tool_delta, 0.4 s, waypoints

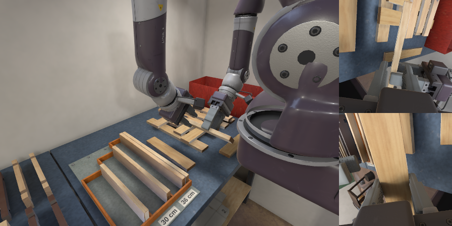R 132 314 510, -50 72 -48, 51 69 51, 46. L 62 270 501, 48 72 51, 51 -70 51, 28. Base. Camera 456, -1 44 90, 100 2 0

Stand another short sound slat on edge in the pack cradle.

R497498500503499500490 L499503539498499500500 B500500500
